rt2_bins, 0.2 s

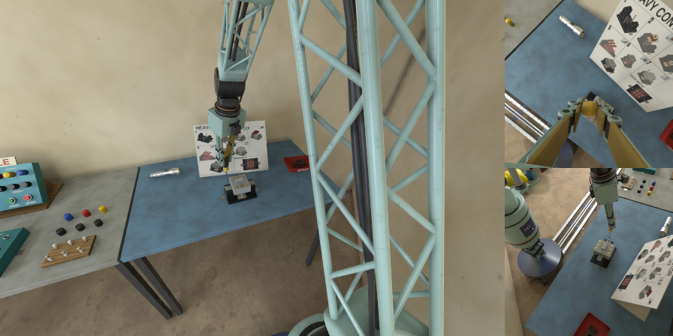R 746 60 246, 20 8 -98, 45 -89 2, 31. Base. Head -20 38. Camera 61 180 725, 74 -27 -61, -34 -94 0

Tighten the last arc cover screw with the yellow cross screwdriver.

0 128 128 128 128 128 173 255 128 128 128 128 128
